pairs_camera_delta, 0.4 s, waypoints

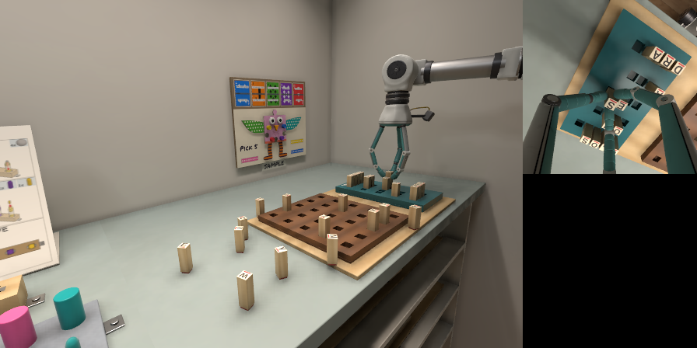R 385 2 743, 2 98 21, -78 14 -61, 13, tips 0 -11 199, 12 6 200, -13 7 199. Base. Camera 258, -5 -97 -23

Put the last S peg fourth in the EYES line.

position x=+1 y=+14 z=+3 grip=-13 thumb thumb_x=+0 thumb_y=+2 thumb_z=-1 index index_x=-6 index_y=-2 index_z=-2 middle middle_x=+5 middle_y=-2 middle_z=-2 | base forward=+0 left=+0 turn_left=+0.0
